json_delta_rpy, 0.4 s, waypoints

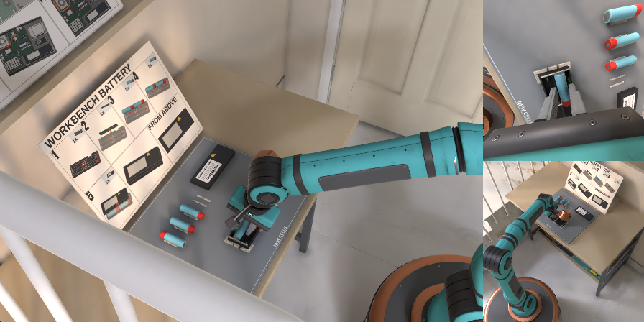R 650 177 859, 26 -2 -97, 96 -6 26, 22. Camera 351 826 1940, 28 -59 -76, -91 -42 0

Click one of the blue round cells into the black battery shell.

{"arm": {"position": {"x": 0.3, "y": 0.1, "z": 9.1}, "rotation": {"roll": 0.2, "pitch": 1.8, "yaw": 0.0}}}
